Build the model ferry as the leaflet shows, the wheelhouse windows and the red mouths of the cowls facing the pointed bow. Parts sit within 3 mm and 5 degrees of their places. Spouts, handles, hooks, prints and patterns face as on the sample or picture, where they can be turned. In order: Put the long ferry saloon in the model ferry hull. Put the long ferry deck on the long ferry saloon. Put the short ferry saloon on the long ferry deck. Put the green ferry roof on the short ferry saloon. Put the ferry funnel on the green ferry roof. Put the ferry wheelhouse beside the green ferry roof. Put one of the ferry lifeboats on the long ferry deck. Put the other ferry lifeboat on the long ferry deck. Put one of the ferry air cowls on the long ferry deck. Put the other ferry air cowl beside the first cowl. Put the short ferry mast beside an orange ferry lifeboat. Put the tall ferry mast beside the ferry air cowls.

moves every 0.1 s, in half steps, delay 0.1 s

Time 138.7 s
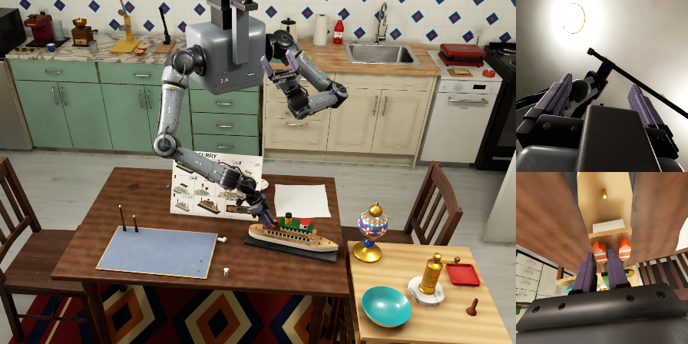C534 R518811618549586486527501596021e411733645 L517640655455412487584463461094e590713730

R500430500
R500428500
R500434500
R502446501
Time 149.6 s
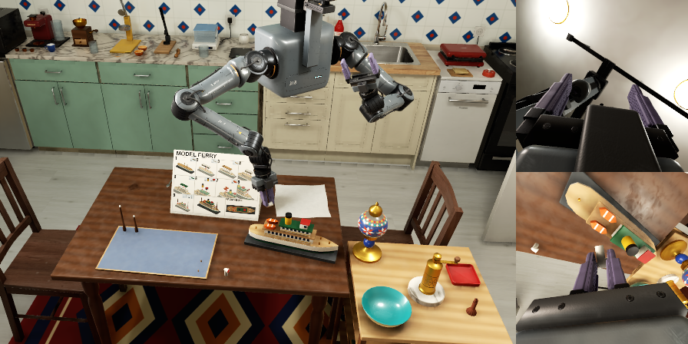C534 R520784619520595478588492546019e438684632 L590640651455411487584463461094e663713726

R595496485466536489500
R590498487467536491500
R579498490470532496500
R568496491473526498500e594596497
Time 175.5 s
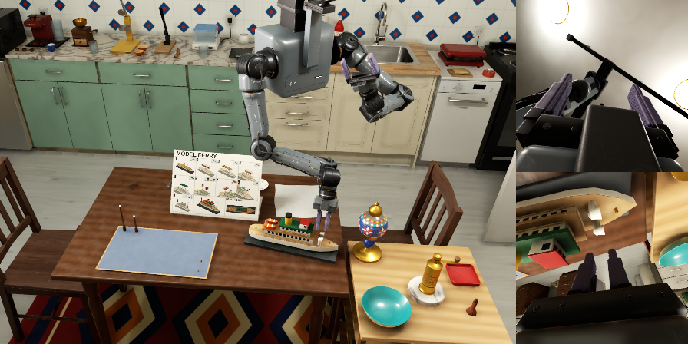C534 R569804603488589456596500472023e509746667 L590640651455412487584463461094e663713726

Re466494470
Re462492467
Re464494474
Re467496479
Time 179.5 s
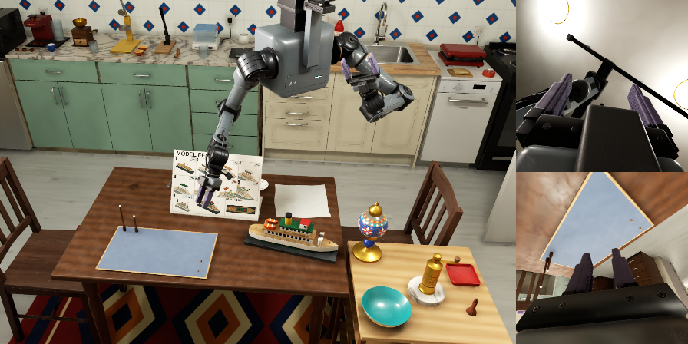C534 R439791626466588467569500427033e472737732 L590640651455412487584463461094e663713726

R395498520499514502500
R395500520500512500500
R395500520500512500500
R393498520499514502500e474510464
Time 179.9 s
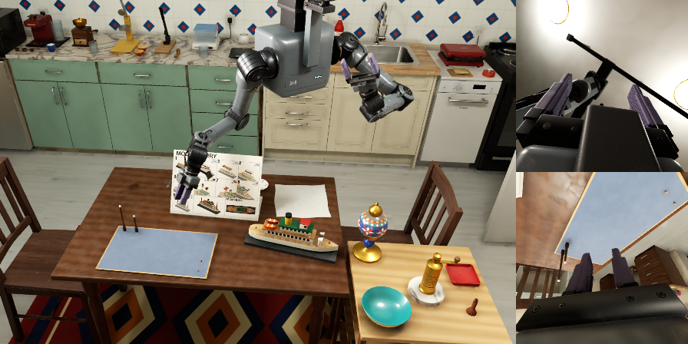C534 R413792631462588471560499420033e478743723 L590640651455412487584463461094e663713726

R393498520499514502500e459502470
R395498520499514502500
R397498519500514500500
R401514518500512500500
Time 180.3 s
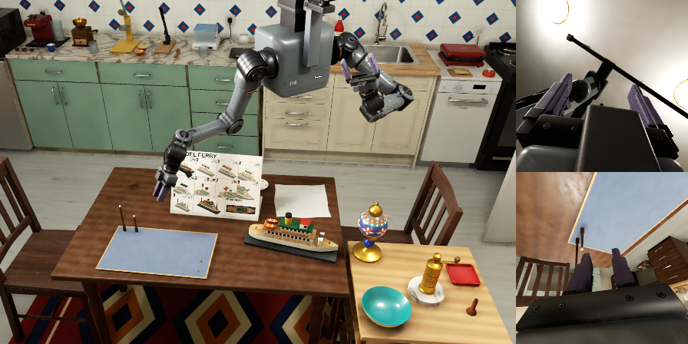C534 R389792635459588475552499414033e469743716 L590640651455412487584463461094e663713726

R410532517499512502500
R434558516501512503500
R461582508501508503500
R480588504499504502500
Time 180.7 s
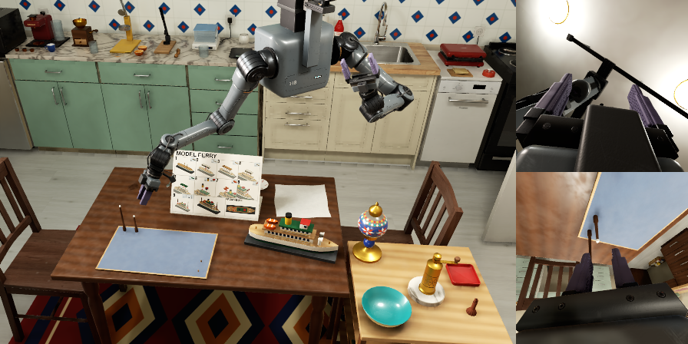C534 R376806637457588478546500411033e460740713 L590640651455412487584463461094e663713726

R490584505
R495574503
R500564500
R501552498500500500500
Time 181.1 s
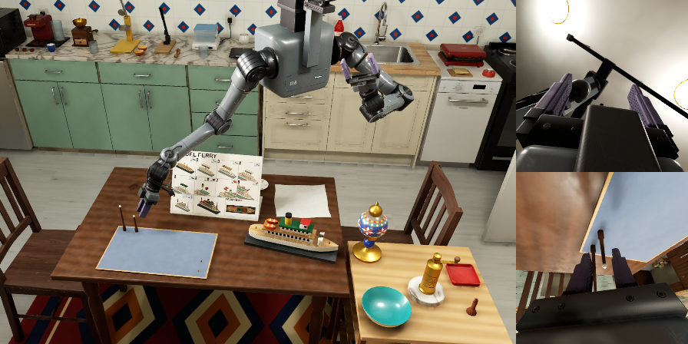C534 R375820638457587478545500411033e457740710 L590640651455412487584463461094e663713726

R500542500
R501530503
R499520502
R500512500
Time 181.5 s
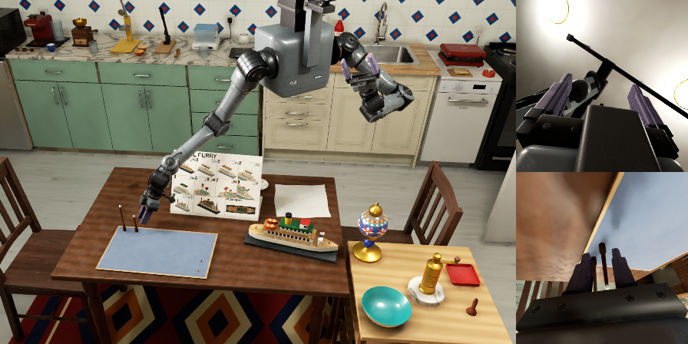C534 R375827638457587478545500411033e457740707 L590640651455412487584463461094e663713726

R501504498
hold
hold
R487506494
R475512488
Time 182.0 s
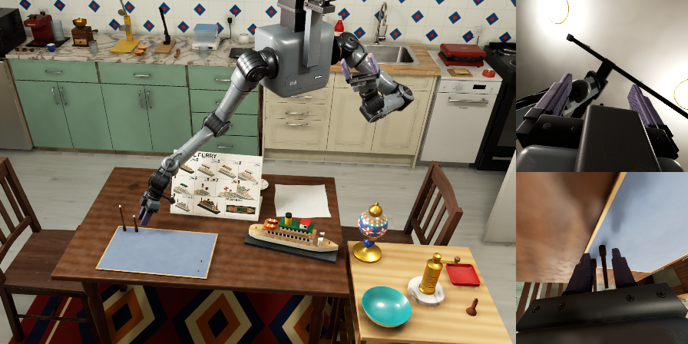C534 R375828638457587478545500411033e456740705 L590640651455412487584463461094e663713726

R470512484500502500500
R473512485
R482510492
R489506494
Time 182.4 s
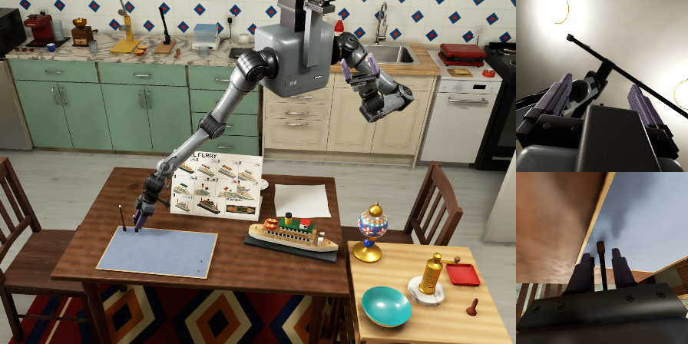C534 R369831634457587478545500411033e451738698 L590640651455411487584463461094e663713726

R494504498
hold
R500500500
hold
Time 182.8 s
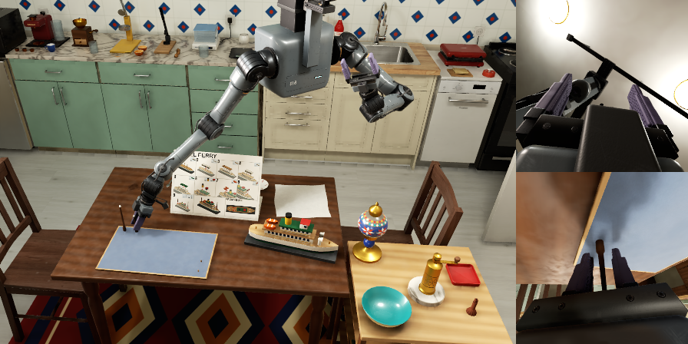C534 R368832634457587478545500411033e451738696 L590640651455411487584463461094e663713726

R500500500500500500467
hold
hold
hold
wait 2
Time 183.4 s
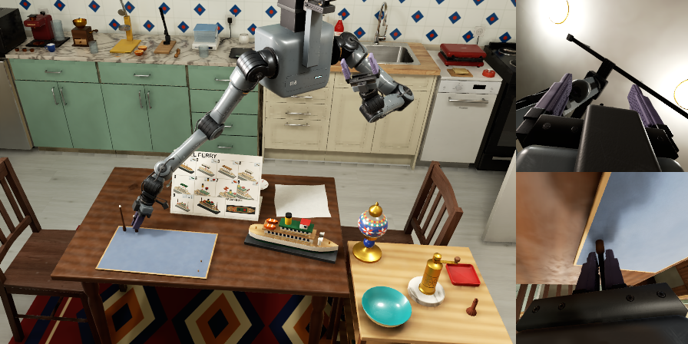C534 R368832634457587478545500411010e451738696 L590640651455411487584463461094e663713726

hold
hold
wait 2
R500482500
R504462499
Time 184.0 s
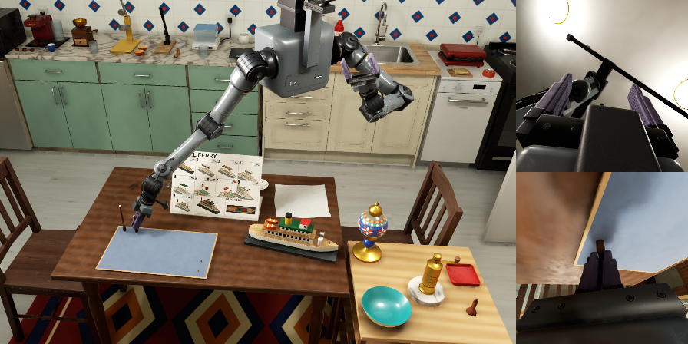C534 R368829634457587478545500411009e451738697 L590640651455411487584463461094e663713726

R517448499
R537444497
R568454497e539512555
R596470496
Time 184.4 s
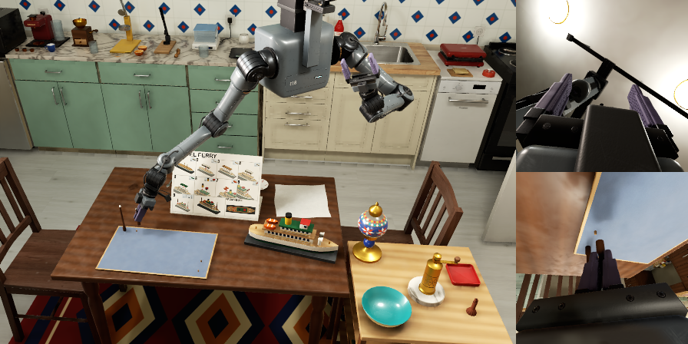C534 R376819634457587478545500411009e457740708 L590640651455411487584463461094e663713726

R609484494
R610492492
R608496491
R610496492
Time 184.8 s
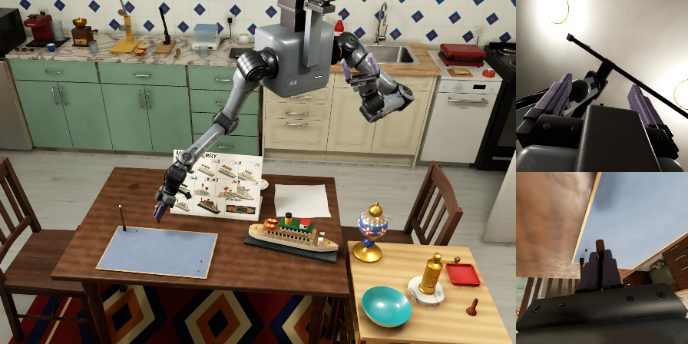C534 R403816632457587478545500411009e469742718 L590640651455411487584463461094e663713726

R609496494
R609496494e512490535
R607494493
R607494493
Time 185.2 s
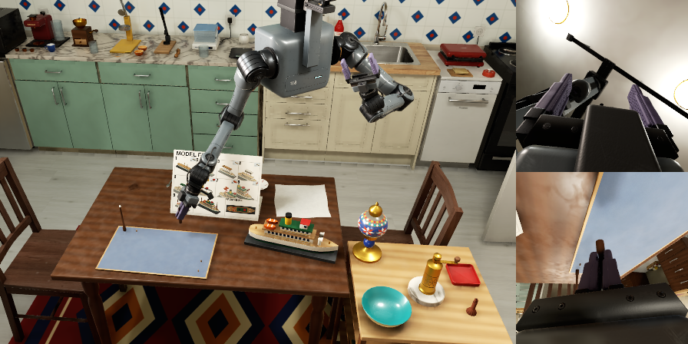C534 R424815631456587478545500411009e472740726 L590640651455411487584463461094e663713726

R608494491
R608494491
R607496493
R609496494e441496449
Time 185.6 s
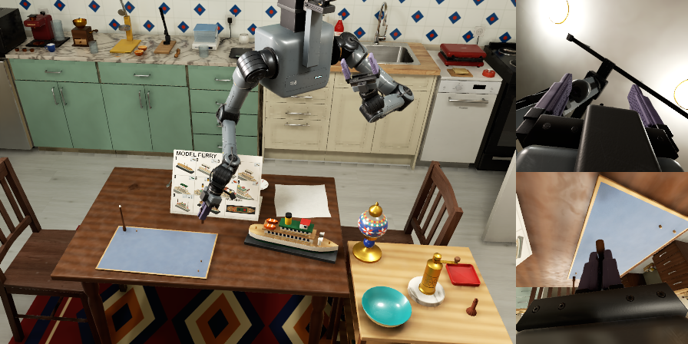C534 R449813629457587478545500411009e465738725 L590640651455411487584463461094e663713726

R609494494e437500423
R605494494e448506397
R588496495e464508391
R569498495e475504391
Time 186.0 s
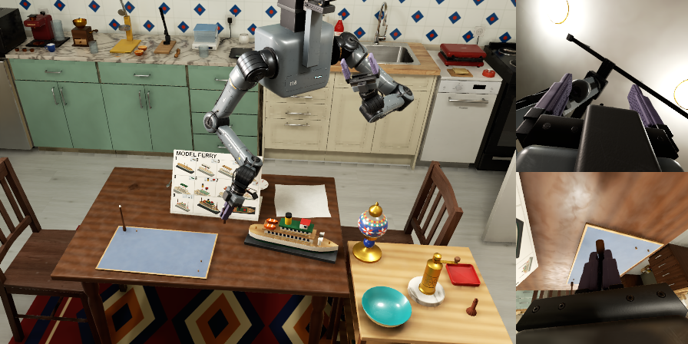C534 R471812629457587477545499411009e454739704 L590640651455411487584463461094e663713726

R563498493501500498500e470490374
R566498490e461470350
R568496491e478464356
R568496493502502501500e504476398
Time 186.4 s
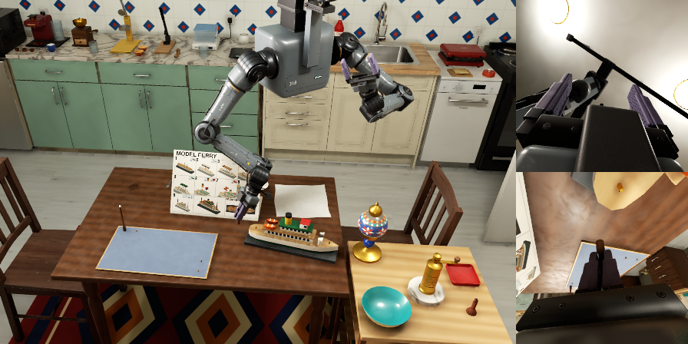C534 R485812627457587477545499411009e447734674 L590640651456411487584464461094e663713726

R569498495e517494442
R560502496e520504471
R550504495e524510485
R537506495e521510492
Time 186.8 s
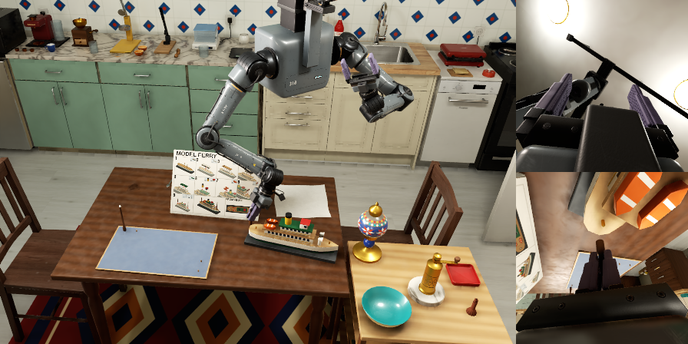C534 R498812627457587478545500410009e452734665 L590640651456411487584464461094e663713726

R524508497
R513508500
hold
hold
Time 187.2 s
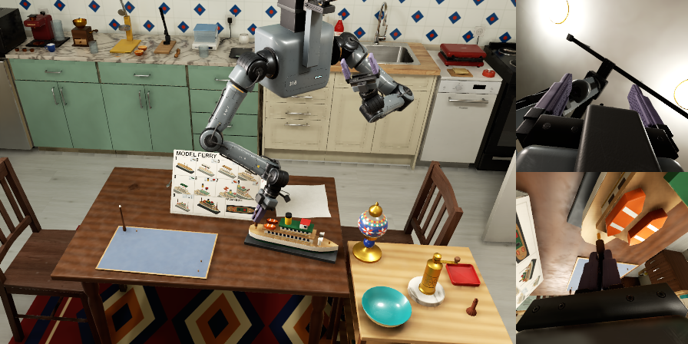C534 R501814627457588478545500411009e454735665 L590640651455411487584463461094e663713726

R501500498
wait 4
R499502502
R499506504498498499500
R499508504
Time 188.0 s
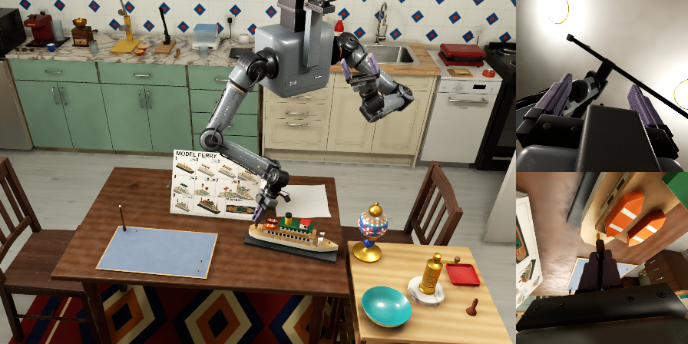C534 R501814627457588478545499411009e454736665 L590640651455411487584463461094e663713726

R499510502
R501510498
R500510500
R498512499
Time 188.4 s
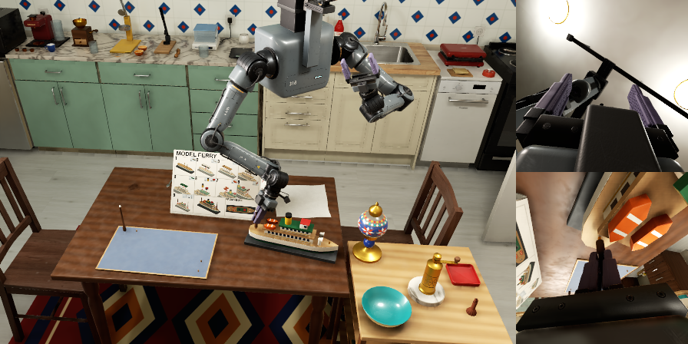C534 R501816627457588477545499411009e455737668 L590640651455412487584463461094e663713726

R500514500
R499514502
R500514500
R500514500
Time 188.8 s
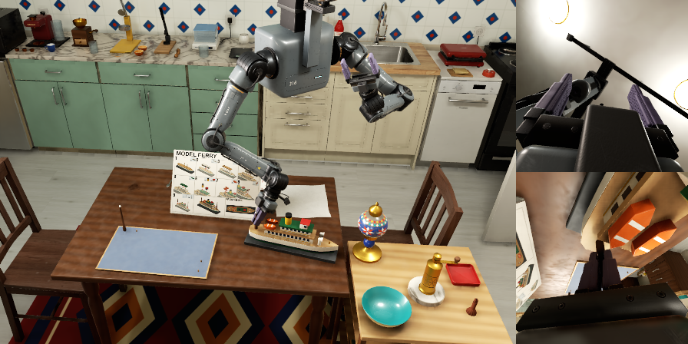C534 R501818627457587477545499411009e457738669 L590640651455411487584463461094e663713726

R499500502
hold
hold
hold
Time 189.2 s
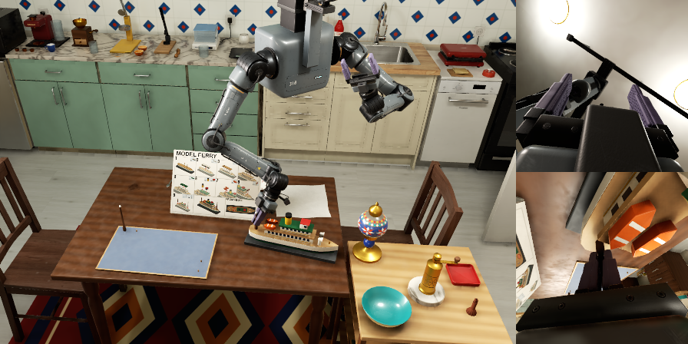C534 R501818627457587477546499411009e456738670 L590640651455411487584463461094e663713726

hold
hold
R500500500500500500511
hold
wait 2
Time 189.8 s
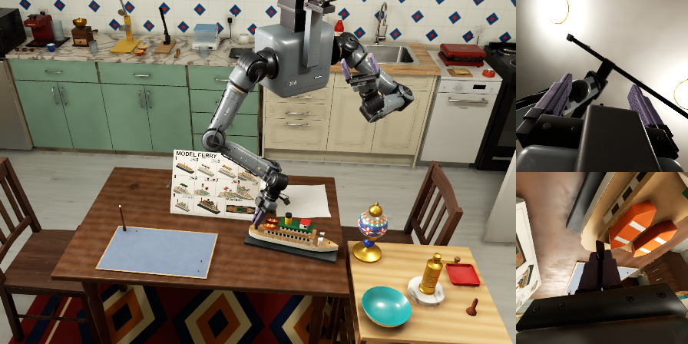C534 R501818627457588477545499411020e456738670 L590640651455411487584463461094e663713726

hold
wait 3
R500482500
R500462500
R499440497
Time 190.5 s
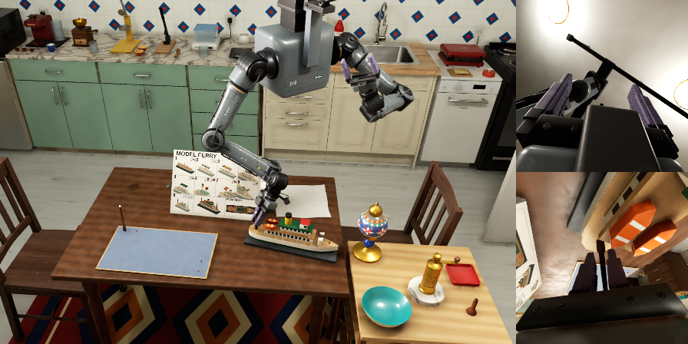C534 R501815627457588477546499411020e454735665 L590640651455412486584463461094e663713726

R496426499
R478420503
R456428507501498503512
R427456510501492503500
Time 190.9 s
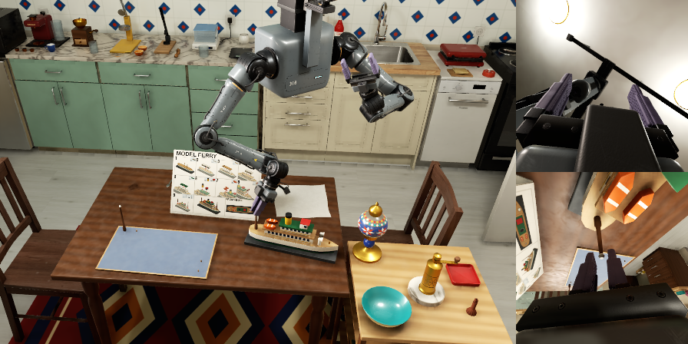C534 R498799627457587477546499411020e444722654 L590640651455412487584463461094e663713726

R408486510500490500500e438462543
R410504511500490500500e448482563
R422510508499492502500e466500571
R433510505499492502500e480522601
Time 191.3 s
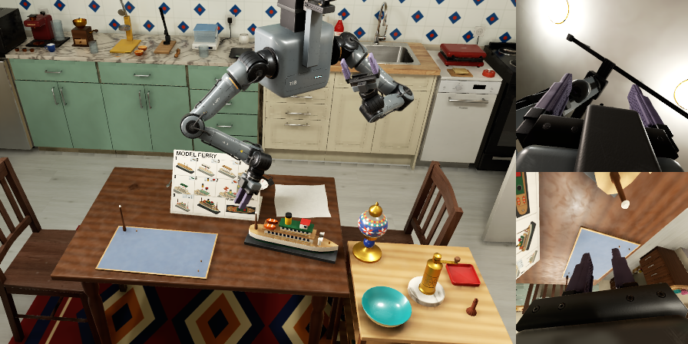C534 R480796630459588474552499415032e433718666 L590640651455412486584463461094e663713726

R444508505499492502500e496538629
R456510505499494502500e521548650
R457508503e547550665
R453508503499498504500e562540663
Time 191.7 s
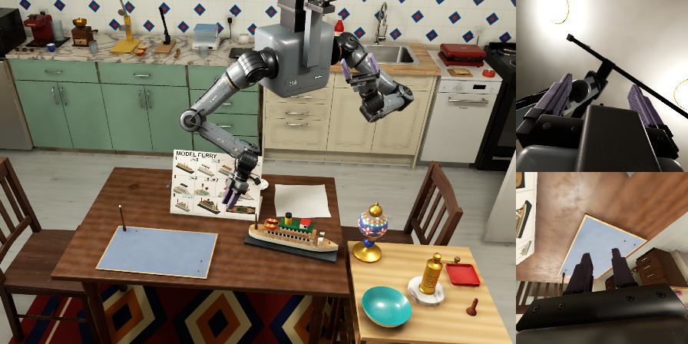C534 R469797630460588472556499417032e437728699 L590640651455412487584463461094e663713726

R451508507499496504500e563520641
R448508506497494501500e574508629
R435508506497492501500e593508627
R423510511497492501500e602506607
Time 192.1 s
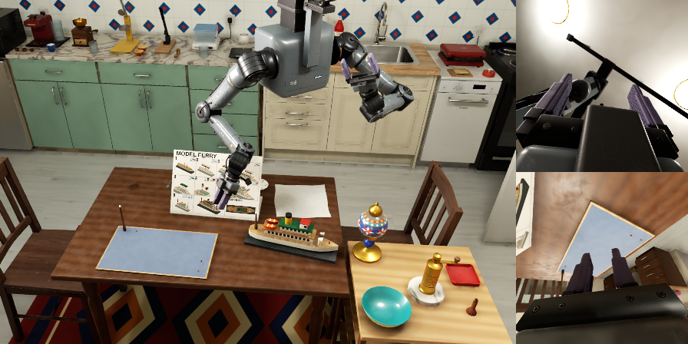C534 R458799631460587470559500419032e454731728 L590640651455412487584463461094e663713726

R414514512497492501500
R403516513499490502500
R398516515500488500500
R396516516500488500500e522506503
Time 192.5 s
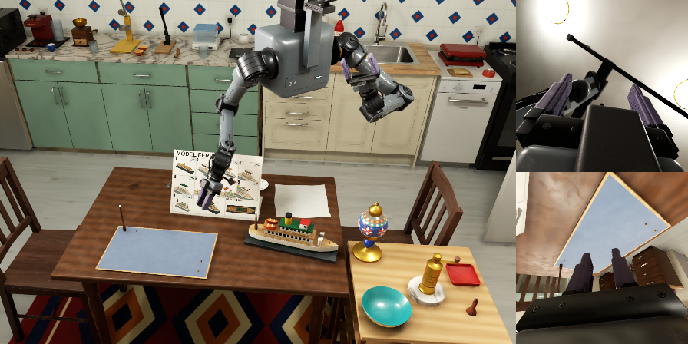C534 R438801633461586467565500424032e471733738 L590640651455412487584463461094e663713726

R396516516500488500500e488500492
R395514512498488499500e469496486
R397514513498488499500
R397514513499488502500
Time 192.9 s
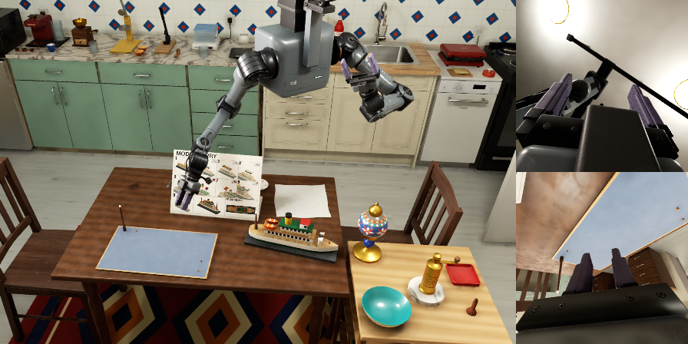C534 R415805636464586463571499430032e465732735 L590640651455412487584463461094e663713726

R395514512499488502500
R396514510500490500500
R396514510500490500500
R400512511499488502500
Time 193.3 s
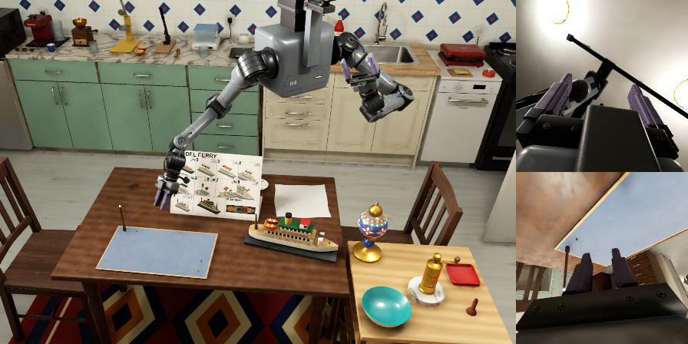C534 R388808638467585459578500437032e452729729 L590640651455412487584463461094e663713726

R408512512499490502500
R415512510499492502500
R426512507500492500500
R437512507500492500500
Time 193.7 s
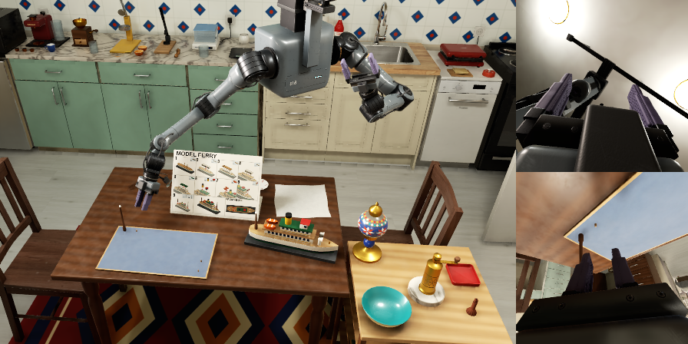C534 R371811640470585457582500443032e441725720 L590640651455412487584463461094e663713726

R449512507
R460512506500498500500
R472512503
R480512502
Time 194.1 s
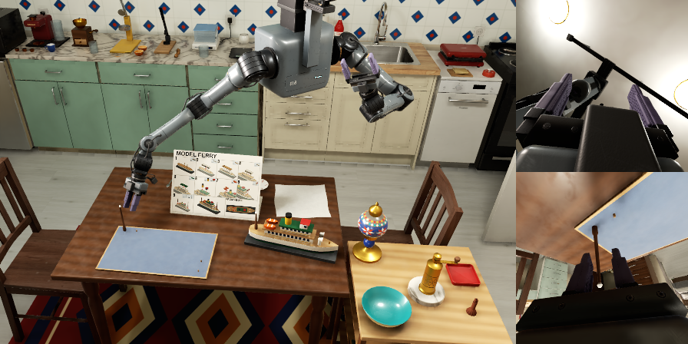C534 R360814642471585455584499445032e435722712 L590640651455412487584463461094e663713726

R491508501
hold
hold
R491508489
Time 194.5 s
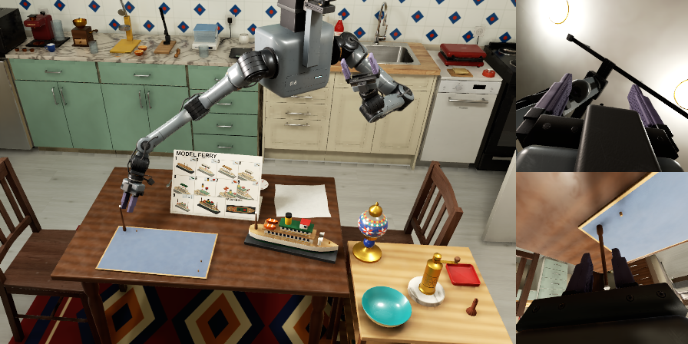C534 R359815642471585455584500445032e434722710 L590640651455411487584463461094e663713726

R484516478501500503500
R482514471
R485512476
R487510483
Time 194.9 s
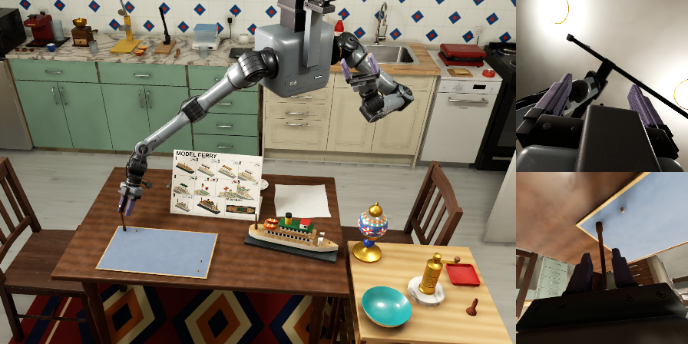C534 R355818636470585456584501445032e432722701 L590640651455411487584463461094e663713726

R491506489
hold
R501502498
hold
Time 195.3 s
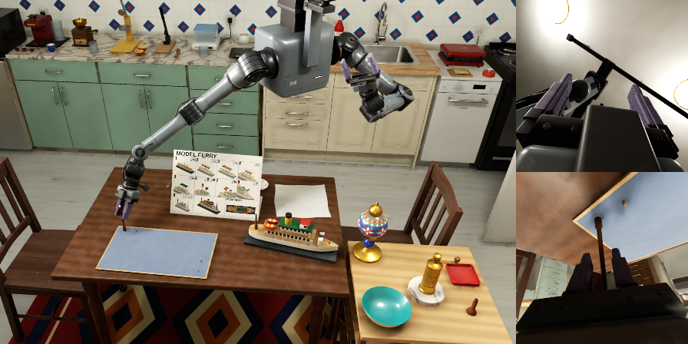C534 R354819635470585456584501445032e431721697 L590640651455411487584463461094e663713726

hold
R500498500500500500467
R499500502
hold
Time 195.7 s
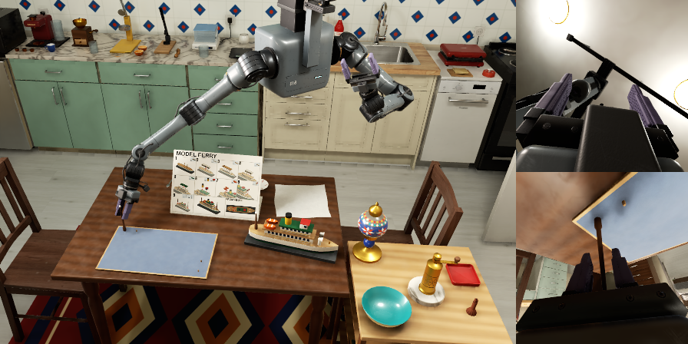C534 R354819635470585456584501445032e431721697 L590640651455411487584463461094e663713726

hold
hold
hold
hold
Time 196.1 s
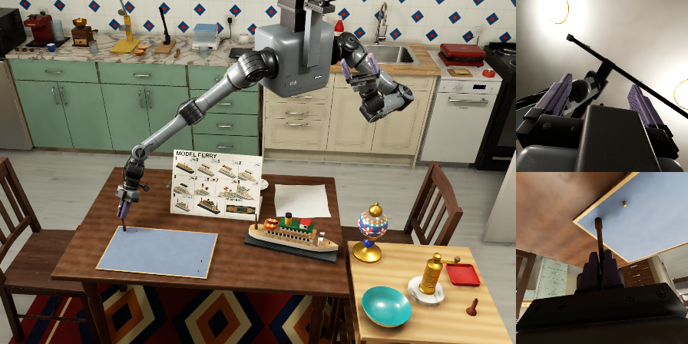C534 R354819635470585456584501445009e431721697 L590640651455411487584463461094e663713726

hold
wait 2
R501476498
R501446498
R504418501501496498500
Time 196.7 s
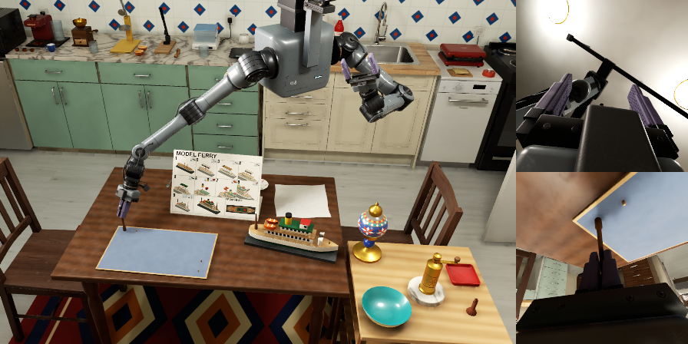C534 R354815634470585456584501445009e431720702 L590640651455412487584463461094e663713726

R509398499501492498500
R520386496500488500500
R535382495498486499500
R558390491498486499500e512490554
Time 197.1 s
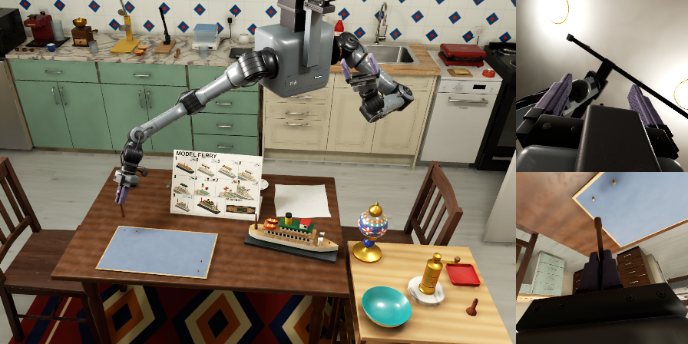C534 R359789634474585454588501452009e430714717 L590640651455412487584463461094e663713726

R578406488500484500500e523506545
R602434485500484500500
R617460483501484498500
R626480482499484497500
